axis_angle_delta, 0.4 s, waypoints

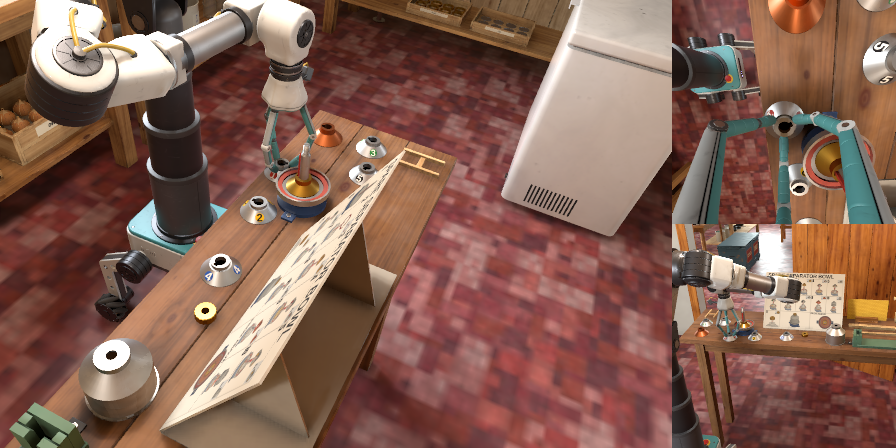R 386 -152 29, 0 0 -100, 81 -59 0, 30, tips 0 -20 199, 19 11 200, -19 11 200. Base. Camera 750 -942 715, -20 69 -70, 92 38 11

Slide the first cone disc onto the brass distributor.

position: 0.0 0.1 0.8; gripper: 1.2; thumb: 0.0 1.0 -0.3; index: -1.3 -0.6 -0.4; middle: 1.3 -0.8 -0.5
base: 0.0 0.0 0.0
